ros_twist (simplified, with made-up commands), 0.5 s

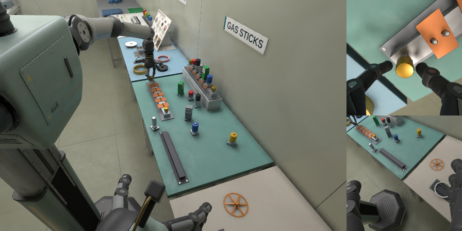R 423 -272 462, 25 77 -58, 91 -39 -13, 126, tips 0 -75 145, 23 74 147, 0 74 147, -23 74 147. L 247 807 68, 1 0 -100, -39 -92 -1, 34, tips 0 26 145, 23 -101 131, 0 -25 147, -23 -102 129. Base. Camera 450 -425 798, -3 75 -67, 100 4 0

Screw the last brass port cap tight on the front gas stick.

right_twist: {linear: {x: 0.000, y: 0.000, z: 0.000}, angular: {x: 0.00, y: 0.00, z: 0.00}}
right_gripper: {position: 0.126}
right_thumb: {thumb_x: 0.000, thumb_y: 0.000, thumb_z: 0.000}
right_index: {index_x: 0.000, index_y: 0.000, index_z: 0.000}
right_middle: {middle_x: 0.000, middle_y: 0.000, middle_z: 0.000}
right_ring: {ring_x: 0.000, ring_y: 0.000, ring_z: 0.000}
left_twist: {linear: {x: -0.001, y: 0.000, z: -0.001}, angular: {x: 0.00, y: 0.00, z: 0.06}}
left_gripper: {position: 0.023}
left_thumb: {thumb_x: 0.000, thumb_y: -0.011, thumb_z: 0.000}
left_index: {index_x: 0.000, index_y: 0.000, index_z: 0.000}
left_middle: {middle_x: 0.000, middle_y: 0.010, middle_z: 0.000}
left_ring: {ring_x: 0.000, ring_y: 0.000, ring_z: 0.000}
cmd_vel: {linear: {x: 0.000, y: 0.000}, angular: {z: 0.000}}
